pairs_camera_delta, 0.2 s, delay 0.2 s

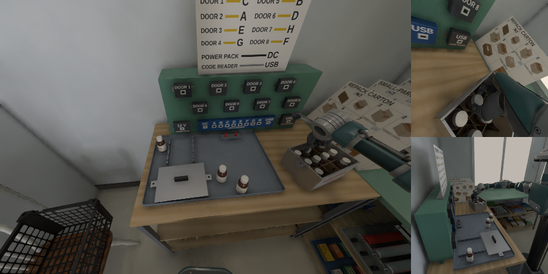R 463 47 621, 1 74 67, 74 -46 49, 11, tips 15 28 124, 16 64 125, 6 45 63, -10 43 56, -22 42 51. Base. Camera 578, 0 -73 -69

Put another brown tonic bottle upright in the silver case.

position x=+0 y=+8 z=+7 grip=-11 thumb thumb_x=+2 thumb_y=+20 thumb_z=-7 index index_x=+3 index_y=-19 index_z=-7 middle middle_x=+0 middle_y=+0 middle_z=+0 ring ring_x=+0 ring_y=+0 ring_z=+0 little little_x=+1 little_y=-1 little_z=+0 | base forward=+0 left=+0 turn_left=+0.0
